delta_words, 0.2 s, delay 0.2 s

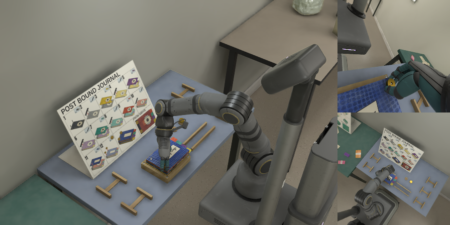R 30 1205 1125, 1 100 0, -8 0 -100, 15, tips 14 26 104, 19 53 105, 4 53 105. Base. Camera 1264, 2 64 76, 100 -4 0

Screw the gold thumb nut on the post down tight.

R left 2 down 1 away 1 cw 17 tipleft 1 close 15t502528487i498480491m500490495 B500500500
